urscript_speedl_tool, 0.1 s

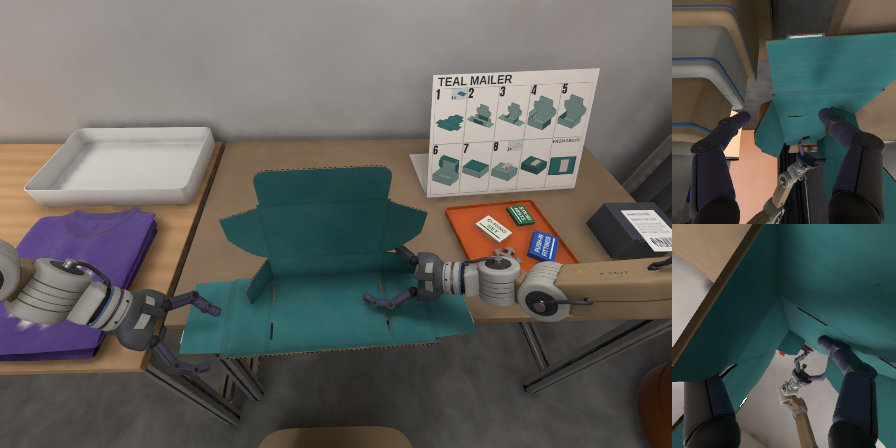R 74 560 343, -88 38 29, -6 52 -85, 82, tips 0 -50 146, 0 49 147. L -227 551 206, 62 79 3, -5 0 100, 81, tips 0 49 146, 0 -48 147. Base. Head -1 49. Camera 599, 0 76 65, 100 0 0

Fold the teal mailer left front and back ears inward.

speedl(in_tool([0.000, 0.000, 0.000, 0.00, 0.00, 0.00]), a=5) # right
rq_move(55) # right
set_thumb([0.000, 0.000, 0.000]) # right
set_index([0.000, 0.001, -0.010]) # right
speedl(in_tool([0.000, 0.000, 0.000, 0.00, 0.00, 0.00]), a=5) # left
rq_move(90) # left
set_thumb([0.000, 0.000, 0.000]) # left
set_index([0.000, 0.000, 0.000]) # left
set_base([0.000, 0.000, 0.00])
set_head([0.00, 0.00])
